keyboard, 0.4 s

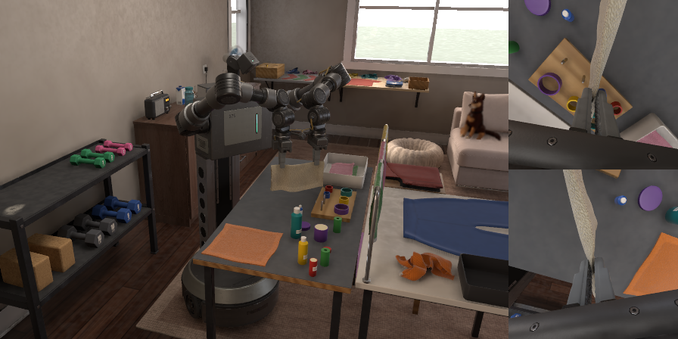R 125 680 1795, 0 100 0, 26 0 -97, 6. L 279 681 1837, 0 100 0, -27 0 96, 7. Base. Camera 906, 0 36 93, 100 -1 0

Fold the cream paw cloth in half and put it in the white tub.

R> d2 r1 w2 e1 L> d3 s1 e1
